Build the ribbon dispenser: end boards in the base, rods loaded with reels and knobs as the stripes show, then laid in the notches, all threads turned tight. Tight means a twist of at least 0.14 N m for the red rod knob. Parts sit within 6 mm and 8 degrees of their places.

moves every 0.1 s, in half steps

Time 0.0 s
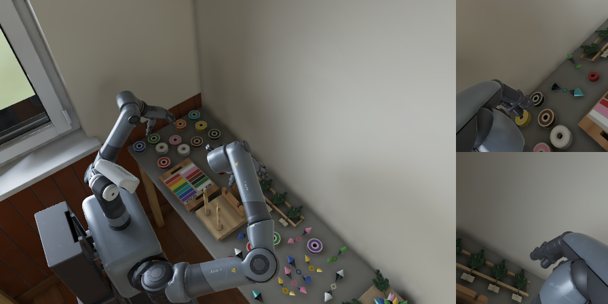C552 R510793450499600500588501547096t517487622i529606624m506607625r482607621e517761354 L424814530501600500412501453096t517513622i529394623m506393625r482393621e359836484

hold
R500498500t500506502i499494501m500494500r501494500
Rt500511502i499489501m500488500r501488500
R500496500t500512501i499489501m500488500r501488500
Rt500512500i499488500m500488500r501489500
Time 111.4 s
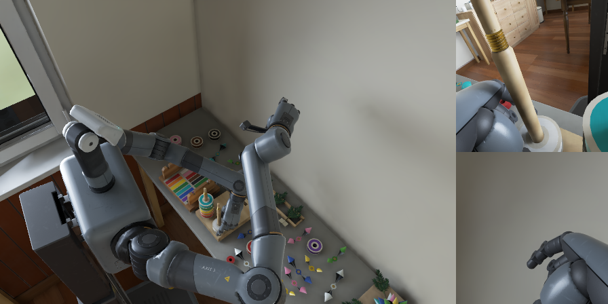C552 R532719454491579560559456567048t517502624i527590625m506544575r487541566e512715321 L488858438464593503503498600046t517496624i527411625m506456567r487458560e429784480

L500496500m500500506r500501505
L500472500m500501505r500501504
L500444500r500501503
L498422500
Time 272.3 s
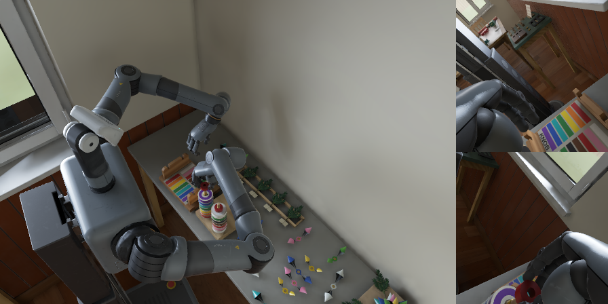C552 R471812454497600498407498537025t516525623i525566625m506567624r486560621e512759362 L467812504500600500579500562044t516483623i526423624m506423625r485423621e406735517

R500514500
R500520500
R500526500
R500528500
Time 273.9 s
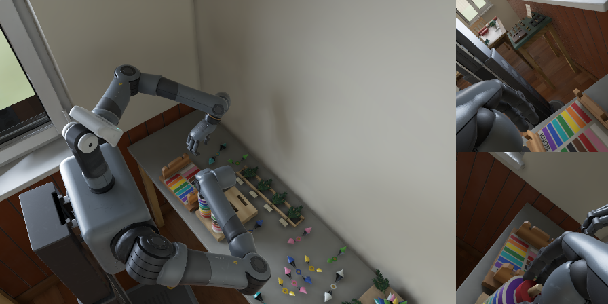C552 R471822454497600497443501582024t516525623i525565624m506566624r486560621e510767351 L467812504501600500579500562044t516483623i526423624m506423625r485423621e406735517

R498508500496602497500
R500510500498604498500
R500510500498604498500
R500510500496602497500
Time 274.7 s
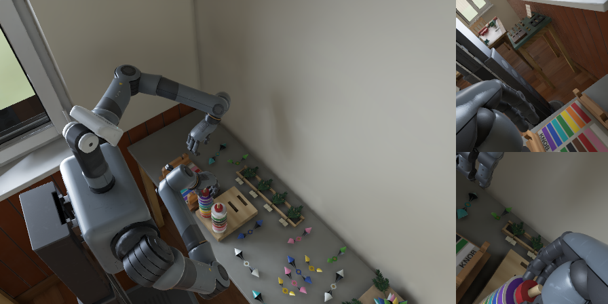C552 R471822455496600498584504554024t516525623i525565624m506566624r486560621e481795357 L467812504500600500579500562044t516483623i526423624m506423625r485423621e406735517

R498510498496556497500
R500510498496530499500
hold
R501510496498502500500
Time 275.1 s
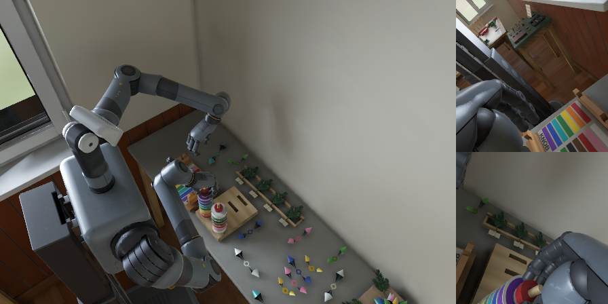C552 R471822455497600498593503537024t516525623i525565624m506566624r486560621e474797362 L467812504501600500579500562044t516483623i526423624m506423625r485423621e406735517

hold
hold
R500508498t505520494i499488496m500494498
R500506498498498502500t502507499i500496499m500498500
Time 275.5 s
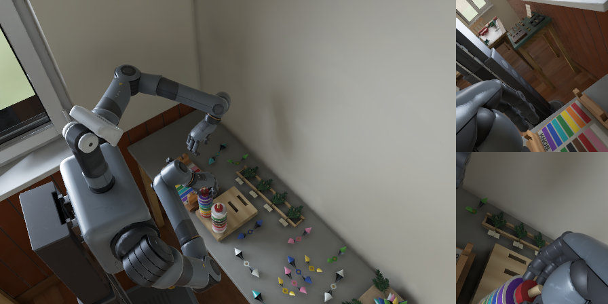C552 R471822455497600498593503537024t516525623i525565624m506566624r486560621e474797362 L467812504501600500579500562044t516483623i526423624m506423625r485423621e406735517

R500506498498480502500t500499500i500501500m500501500r500501500
R500504498498458502500t499499500i500501500m500501500r500502500e539486472
R500504498498430502500t499499500i500501500m500502500r500503500
R500500498499404504500t499498500i500502500m500502500r500503500
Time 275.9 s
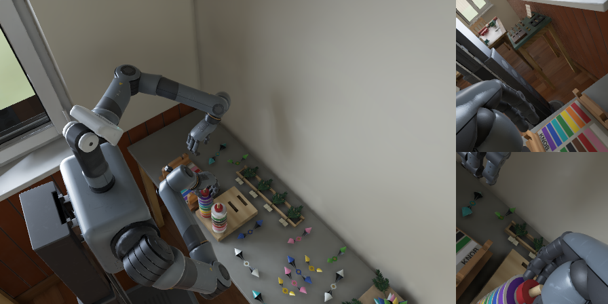C552 R471822455497600496577504564029t516523624i525567625m506568625r486561621e482794356 L467812504501600500579500562044t516483623i526423624m506423625r485423621e406735517

R500498498499394504500t500495500i501506500m500506500r499507500e578450441
R500496498502394502500t500495500i501507500m500506500r499511500
R500496498502394502500t501497500m500504500r499511500
R502498500501392504500i500502500
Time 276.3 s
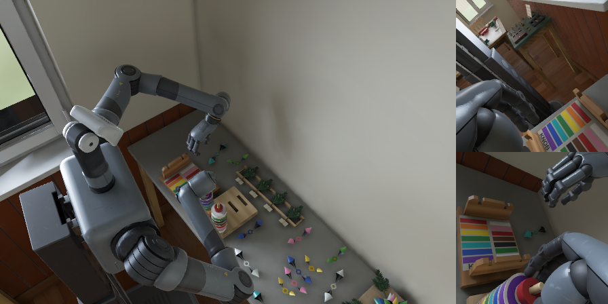C552 R471822454500600495497505600040t516518624i526574625m506574625r485573621e498782347 L467812504500600500579500562044t516483623i526423624m506423625r485423621e406735517

R502498500503392505500t501501500
R502498500503394505500
R504498501503394505500e539432550
R504496501503398505500
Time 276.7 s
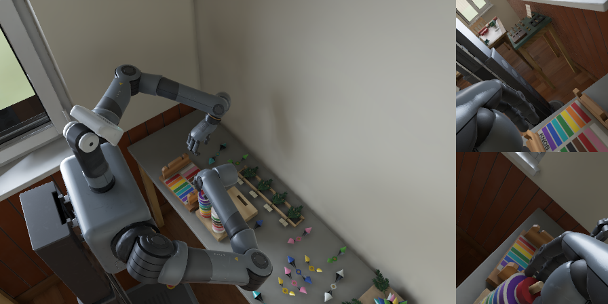C552 R472822454500600498426502567039t517519624i526574625m506574625r485575621e510765353 L467812504500600500579500562044t516483623i526423624m506423625r485423621e406735517

R498496500503418505500
R498496502502442502500t500503500i500497500m500497500r500497500
R500498500500466500500t500505500i500495500m500495500r500495500
R500498500500482500500t500505500i500495500m500495500
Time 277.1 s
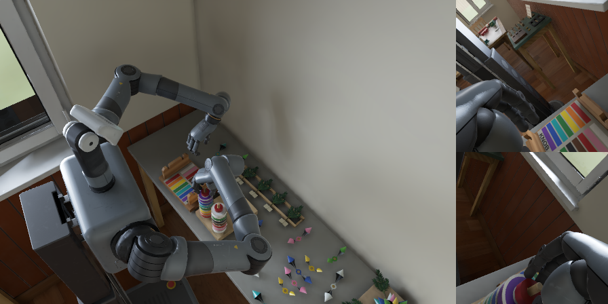C552 R471822454500600500406500534032t517522624i526571625m506571625r485571621e511761362 L467812504500600500579500562044t516483623i526423624m506423625r485423621e406735517

R500498498500492502500t500505500i500495500m500495500r500495500
Rt500504500i500495500m500495500r500495500
R500500500500500500500t500499500i500497500m500497500r500495500
Rt501509498i500495499m500498499r500495500
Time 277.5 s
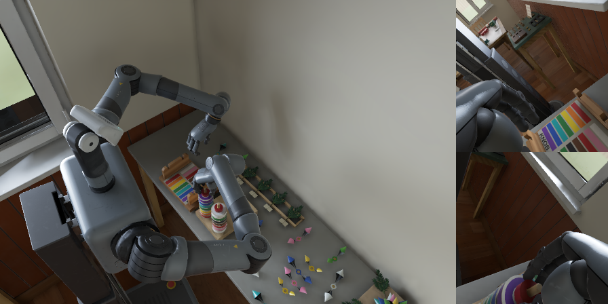C552 R471822454499600500405499532028t517523624i525567625m506567625r486566621e510761363 L467812504500600500579500562044t516483623i526423624m506423625r485423621e406735517

Rt502520494i499491497m500496498
R500502500500504500500t502528491i499487496m500494497
R500504500500520500500t502522493i499489496
R500506498500542498500t502517496i499489497r500498500
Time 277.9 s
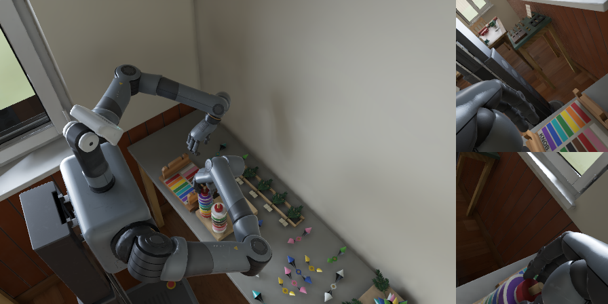C552 R471822454499600500409499542024t515527623i525567624m506569624r486563621e511762362 L467812504500600500579500562044t516483623i526423624m506423625r485423621e406735517

R498510498500568498500t504517496m500492498
R498510498500588500500t505522494i499487497m500491498r500499500
R498508498500598500500t505525492i499486496m500491497
R498508498500600500500
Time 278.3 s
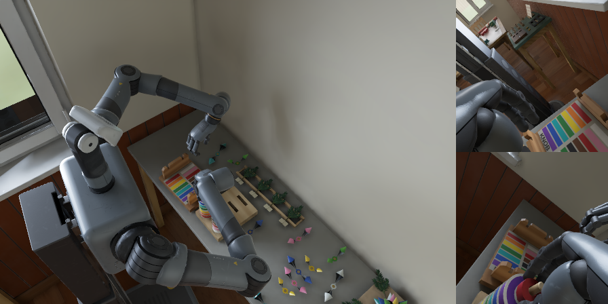C552 R471822454500600499454500589024t516527623i525567624m506568624r486562621e509767349 L467812504501600500579500562044t516483623i526423624m506423625r485423621e406735517

R498508500500600500500t504524492m500491497
R498510502500600500500
R500510500500600500500
R500510500498600498500
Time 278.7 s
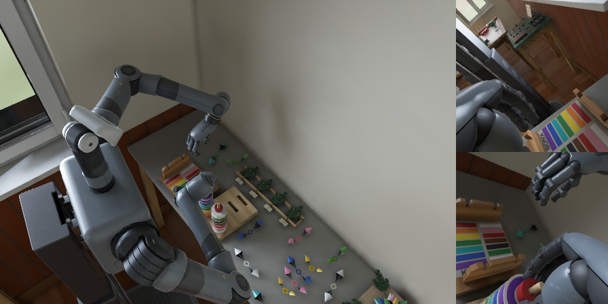C552 R471822454498600500527500596024t516527623i525567624m506568624r486562621e496784345 L467812504501600500579500562044t516483623i526423624m506423625r485423621e406735517

R500510500498600498500
R502510500498602498500
R502510500498598500500
R500510500498580500500
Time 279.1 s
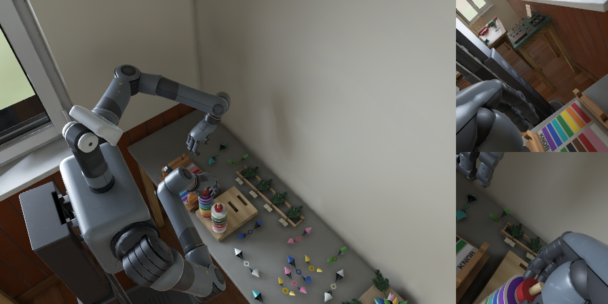C552 R471822455498600501584501554024t516527623i525567624m506568624r486562621e478796355 L466812504501600500579500562044t516483623i526423624m506423625r485423621e406735517

R500508498498556498500
R501508496498530498500 L502500500
R500510498498512500500t506524492
hold
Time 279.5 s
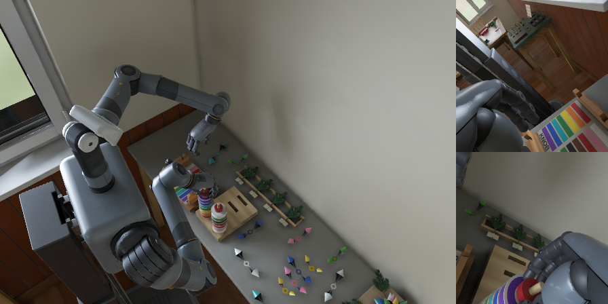C552 R471822455499600500593500537024t517527623i525567624m506568624r486562621e471799361 L467812504501600500579500562044t516483623i526423624m506423625r485423621e406735517

hold
R500506498t503518495i499489497m500493498
R502504498498496502500t500506498i500496499m500498499
R502504498498478502500t499500500i500501500m500501500
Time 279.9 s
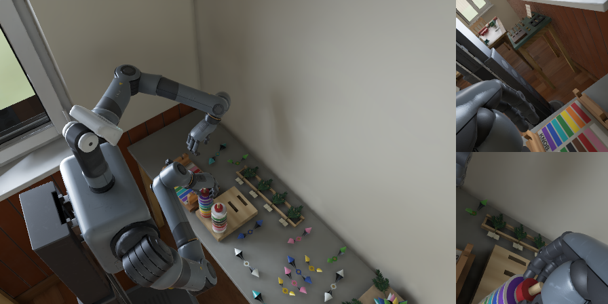C552 R471822455499600500592501540025t517526623i525567624m506568624r486562621e471798361 L467812504501600500579500562044t516483623i526423624m506423625r485423621e406735517

R500502498498454500500t499499500i500501500r500502500e543488468
R500502498500422500500t500499500i500502500m500502500r500503500
R502500498500396502500t500498500i500502500m500502500r500503500
R502496498500386502500t500494500i501505500m500506500r499507500e594442441
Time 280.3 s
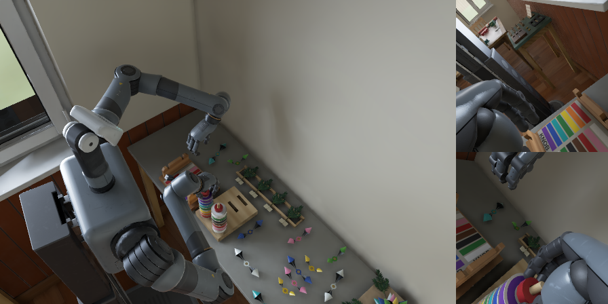C552 R471823454499600499550501587031t517524623i526570624m506571624r486565621e484794350 L467812504501600500579500562044t516483623i526423624m506423625r485423621e406735517

R500494498500384502500m500505500r499511500
R500496500500384502500t500496500m500503500r499509500
R502496500500384502500
R502496500500388502500
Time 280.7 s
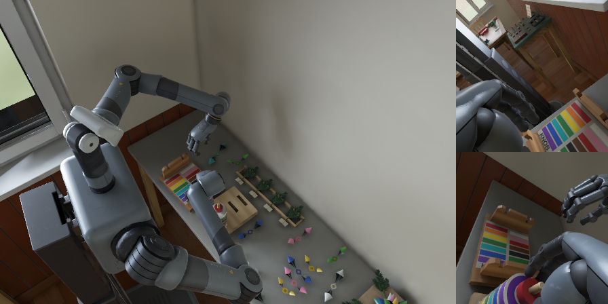C552 R471822454501600498476502597039t517519623i526574625m506575624r485574621e504776346 L467812504500600500579500562044t516483623i526423624m506423625r485423621e406735517

R504498501501392504500
R504498501501394504500e529440563
R502496502500394502500
R498496502500408502500
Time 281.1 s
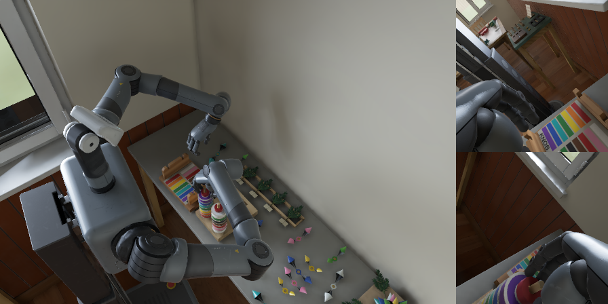C552 R472822454500600499409501542039t517519623i526574625m506575624r485575621e511762359 L467812504500600500579500562044t516483623i526423624m506423625r485423621e406735517

R498496502499430504500t500501500r500499500
R498498500500454502500t500505500i500496500m500495500r500495500
R500498500500474500500
R500498498500488500500t500504500i500496500m500495500r500495500
